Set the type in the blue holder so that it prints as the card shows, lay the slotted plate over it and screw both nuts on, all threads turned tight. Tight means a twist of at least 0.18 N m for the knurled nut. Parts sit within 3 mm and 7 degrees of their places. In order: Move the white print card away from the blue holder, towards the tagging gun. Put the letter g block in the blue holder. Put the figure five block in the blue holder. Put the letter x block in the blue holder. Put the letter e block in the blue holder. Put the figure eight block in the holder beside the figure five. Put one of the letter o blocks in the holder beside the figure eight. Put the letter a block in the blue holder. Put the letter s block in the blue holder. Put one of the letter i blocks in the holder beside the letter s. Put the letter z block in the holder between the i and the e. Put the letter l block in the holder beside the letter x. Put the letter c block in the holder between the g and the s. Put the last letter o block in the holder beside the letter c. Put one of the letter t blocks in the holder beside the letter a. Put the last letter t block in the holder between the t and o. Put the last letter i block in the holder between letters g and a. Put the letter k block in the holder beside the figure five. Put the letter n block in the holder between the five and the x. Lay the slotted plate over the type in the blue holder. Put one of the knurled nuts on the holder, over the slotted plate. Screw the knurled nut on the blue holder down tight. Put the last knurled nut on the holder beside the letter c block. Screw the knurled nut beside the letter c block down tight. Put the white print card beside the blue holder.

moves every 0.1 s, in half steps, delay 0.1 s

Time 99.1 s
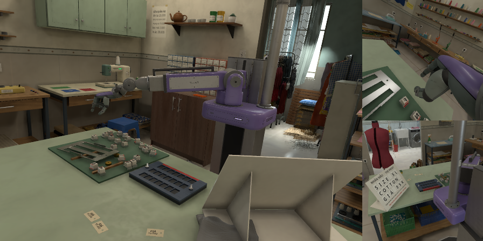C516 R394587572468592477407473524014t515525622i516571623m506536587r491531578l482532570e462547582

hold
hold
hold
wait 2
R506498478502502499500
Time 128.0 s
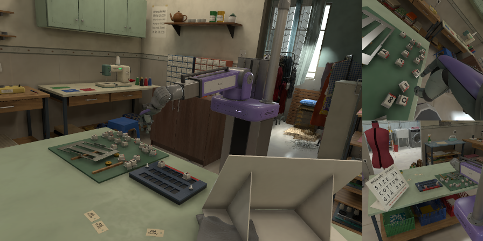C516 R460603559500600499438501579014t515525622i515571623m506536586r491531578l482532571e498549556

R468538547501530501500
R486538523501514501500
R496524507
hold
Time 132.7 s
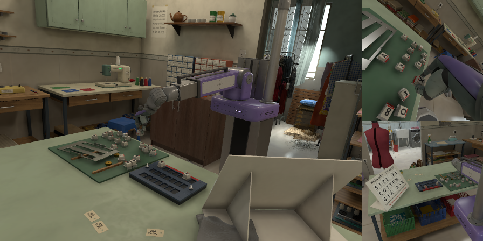C516 R456604556500600501427499568002t515531622i516563622m507533576r492529568l483531561e498550556

R538498417497420500500
R538498417497420500500
R537500416497422500500
R537500416497422500500
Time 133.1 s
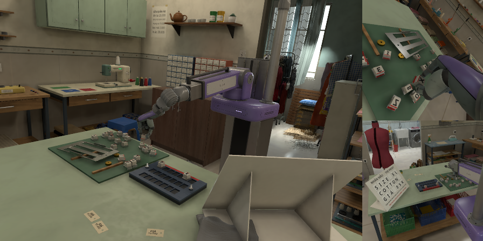C516 R464604539500600501402500518002t515531622i516563622m507533576r492529568l483531561e509550555

R537500416499422499500
R537498416499422499500
R536498417497422500500
R536498417496422499500
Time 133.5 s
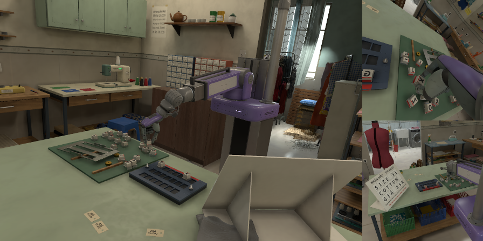C516 R472604521500600502407501464002t515531622i516563622m507533576r492529568l483531561e513550552

R536498417496422499500
R534498416496422499500
R536498415499422499500
R537498416499422499500
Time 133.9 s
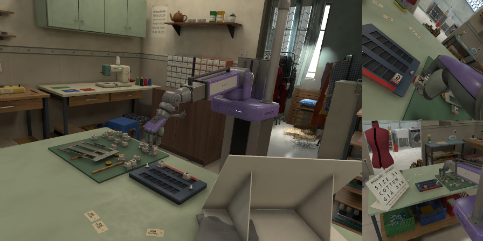C516 R479604503499600501440500420002t515531622i516563622m507533576r492529568l483531561e510550546

R537498416497420497500
R534498416497420497500
R534498416497422497500
R537498416497422497500
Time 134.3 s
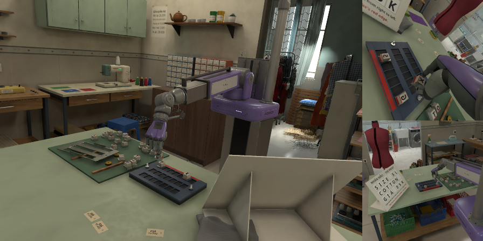C516 R487604486499600501493501400002t515531622i516563622m507533576r492529568l483531561e502550532

R538498415497422497500
R534500416500422497500
R534506419500424497500
R530524429500432497500
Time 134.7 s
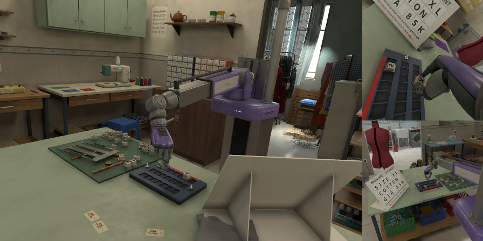C516 R494604468499600500546501411002t515531622i516563622m507533576r492529568l483531561e494551511

R526540442499446499500
R514546469499470499500
R506540491
R501522501499498499500
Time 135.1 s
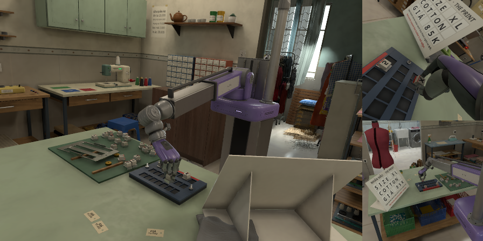C516 R499612456499600500576501435002t515531622i516563622m507533576r492529568l483531561e490558492

R500508503
hold
hold
hold
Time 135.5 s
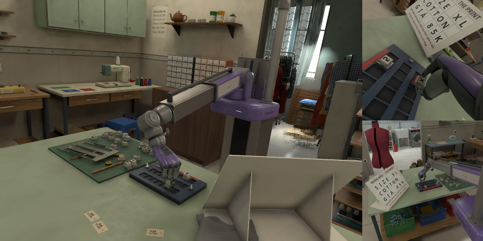C516 R499615456500600500577500436002t515531622i516563622m507533576r492529568l483531560e490561491

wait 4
R500494503
hold
hold
hold
R499504501
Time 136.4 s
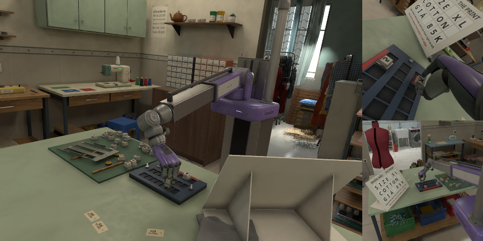C516 R499615456500600500577500436002t515531622i516563622m507533576r492529568l483531560e490560491

R497508503
R499508504
R500506503
R501506501
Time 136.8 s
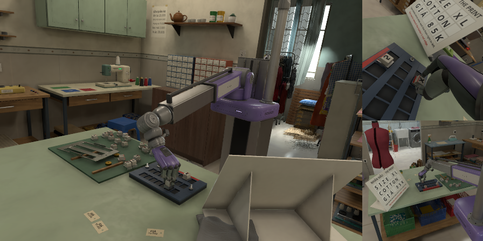C516 R499617456500600500577500436002t515531622i516563622m507533576r492529568l483531560e489562491

R501506501
R500504503
R500504503
hold
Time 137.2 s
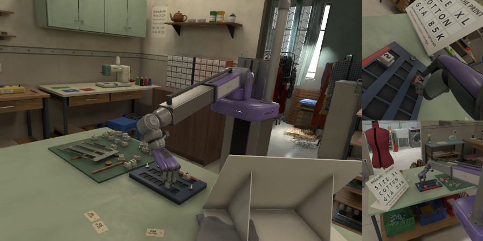C516 R499619456500600500577500436002t515531622i516563622m507533576r492529568l483531560e490563491

hold
hold
Rt501503500i500497500r500500499
Rt500499500i500499500r500500499
Ri500501500r499500500
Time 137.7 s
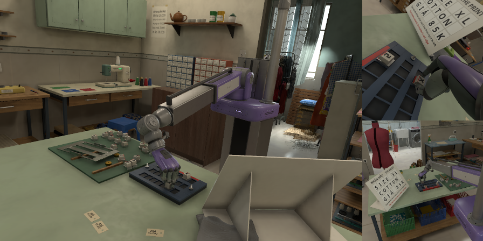C516 R499619456500600500577500436002t515531622i516563622m507533576r492529568l483531561e490564491

Rr499500500
Rt500499500i500501500r500500499
Ri500502500r500500499
Rt500496500i500504500
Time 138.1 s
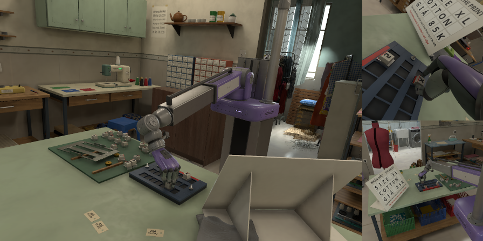C516 R499619456500600500577500436005t515529622i516565623m507533576r492529569l483531561e490564491

R500496503m500500501r500500501l500500501
Rm500501503r500501503l500500504
Rt500498500i499502500m500502505r499502505l500500505
Ri499502500m500502506r499502505l500500503
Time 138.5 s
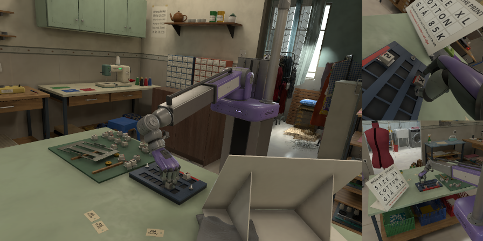C516 R499619456500600500577500436010t515526622i516568623m507533578r492530571l483531563e490564491

Rm499503505l500500502
R500496503m500501503r500500502l500501502
Ri500501500m500501503r500500502l500501502
R500492503r500500502l500501502
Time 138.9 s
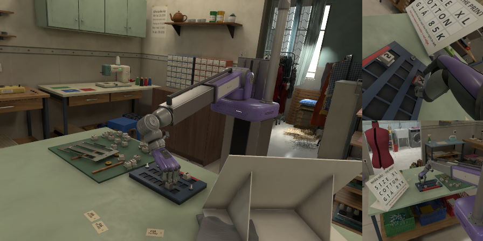C516 R499619456500600500577500436013t515525622i515570623m507536583r491531576l482531566e490564491

R500486503m500501502r500500502l500501502
R500474503m500500502l500501504
R500462503
R499454507500502500500l500500502
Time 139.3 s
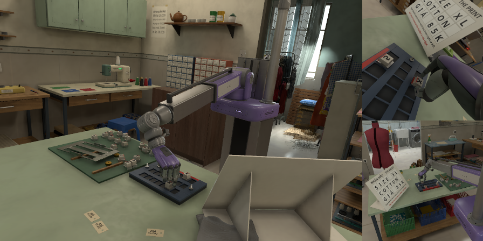C516 R499615456500600500577500436014t515525622i515571623m507536586r491531578l482532569e490562491

R495452514500508500500l500500501
R486452537500522500500
R474452567500540500500
R463464595500556500500
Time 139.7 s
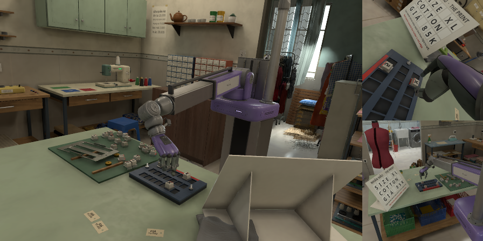C516 R497606461500600500569500428014t515525622i515571623m507536587r491531579l482532570e490553496

R455482612500568500500
R451494622500572500500
R452498624500574500500
R451498625501576501500
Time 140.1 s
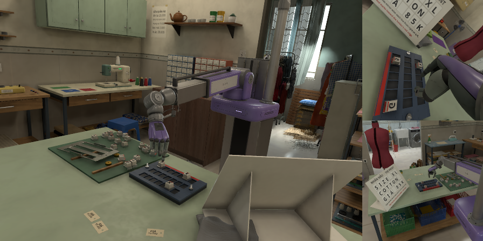C516 R488603484501600500528500404014t515525622i515571623m507536587r491531579l482532570e492549524

R451498625501576501500
R451500625501574501500
R451500622501574501500
R449500624501576501500
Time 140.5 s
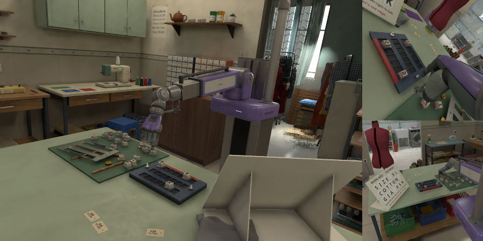C516 R478603509501600500474500404014t515525622i515571623m507536587r491531579l482532570e499549551

R449498624501576501500
R451498622501574501500
R451500622503574503500
R454508617504570501500
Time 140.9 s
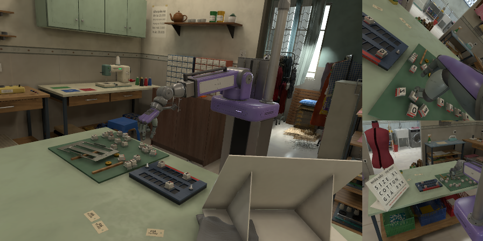C516 R467602535501600499428500431014t515525622i515571623m507536587r491531579l482532570e504548570

R459522602503562500500
R468534573501546501500
R482540541503526503500
R493534516504510501500
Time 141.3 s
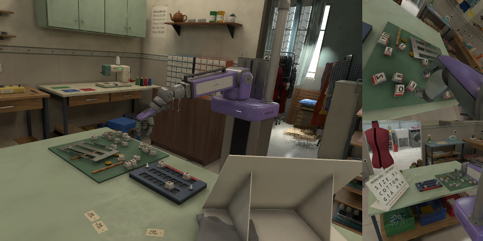C516 R460607553500600498407500464014t515525622i515571623m507536587r491531579l482532570e505551580

hold
R499504501
hold
hold
hold
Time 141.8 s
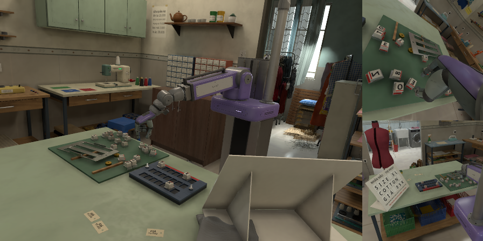C516 R459611554500600500406500466014t515525622i515571623m507536587r491531579l482532570e505555580

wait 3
R501500501
R501500499
R501500499
hold
R500500503
hold
hold
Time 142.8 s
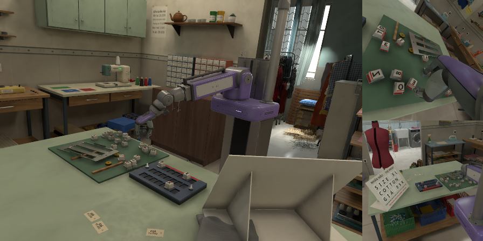C516 R459611554500600500406500466014t515525622i515571623m507536587r491531579l482532570e505555580

R500514494500502500500
R501530490
R501536493
R501536499
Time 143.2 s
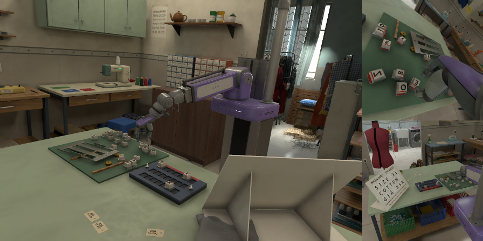C516 R459615553500600500406500467014t515525622i515571623m507536587r491531579l482532570e505558579

R500528500
R500522500
hold
R500502503
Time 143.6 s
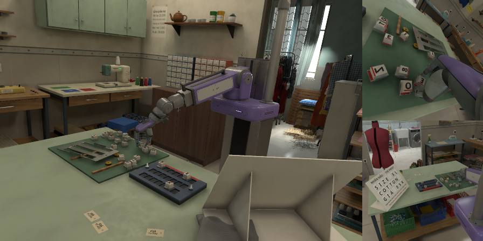C516 R459621552500600500406500467014t515525622i515571623m507536587r491531579l482532570e505563578

hold
Rt500503500
Rt500505500i500496500
Ri500493500
Rt500504500i501492499
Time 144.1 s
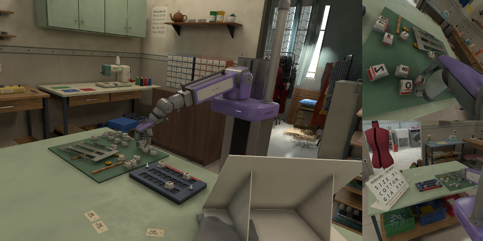C516 R459621553500600500406500467011t515527622i515570623m507536587r491531579l482532570e505563578

Rt500504500i500497500
Rt500500499i500502500
Rt500504499i500497500m500500498r500499498l500500499
Rt501505498i501495499m500498496r500499496l501499496
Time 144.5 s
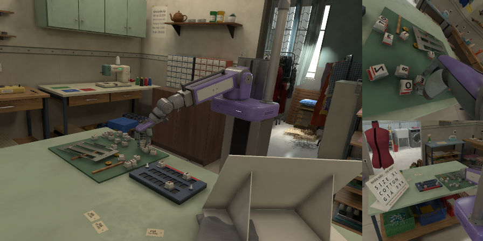C516 R459621553500600500406500467006t515530622i515566623m507536587r491531579l482532570e505563578

R500490500t501506499i501494499m500498496
R500474500t501506499m500498496r500499496l501499496
R501456501m500498496r500499496l501499496
R501440501m500499496r500499496
